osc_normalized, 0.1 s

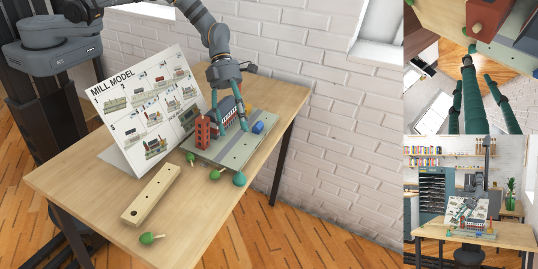R 784 88 138, 55 -47 -69, -57 39 -72, 73. Base. Camera 1066 -548 650, -43 67 -61, 84 54 0

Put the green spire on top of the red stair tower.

[0.059, -0.085, -0.086, 0.022, -0.012, -0.053, -0.15, 0.000, 0.000, 0.000]
